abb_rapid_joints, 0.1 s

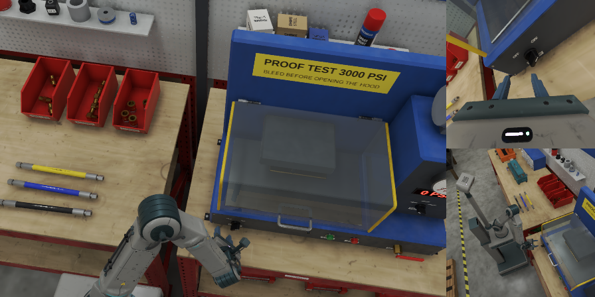R joints 33 33 -38 132 -87 -68 -112, 377 -309 79, 77 12 -63, -29 -81 -51, 45. Torso joints 562. Camera -91 -307 1418, 53 3 -85, 14 -99 5
MoveAbsJ [33.4,33.0,-38.4,132.1,-86.6,-67.6,-111.7], vmax, fine, tool0;
g_MoveTo 44.8;
Set_torso [561.8];

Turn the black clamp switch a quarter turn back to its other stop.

MoveAbsJ [42.8,39.9,-35.5,123.8,-89.8,-80.5,-111.4], vmax, fine, tool0;
